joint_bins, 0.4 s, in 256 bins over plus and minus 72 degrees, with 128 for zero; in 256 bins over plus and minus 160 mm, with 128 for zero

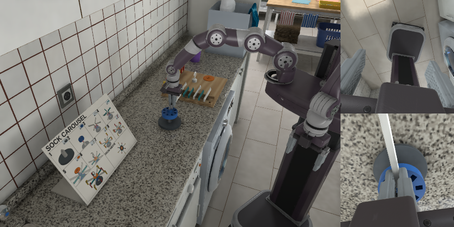R joints 49 65 10 63 0 41 101, 396 -576 109, 0 0 -100, -50 86 0, 8. L joints -6 14 17 117 0 32 6, 383 156 280, 0 0 -100, 0 -100 0, 94. Torso joints 919. Base. Camera 1162 421 971, -48 -64 -59, -80 60 0

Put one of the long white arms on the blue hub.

128 130 128 127 128 127 128 0 128 128 128 128 128 128 128 255 128 128 128 128
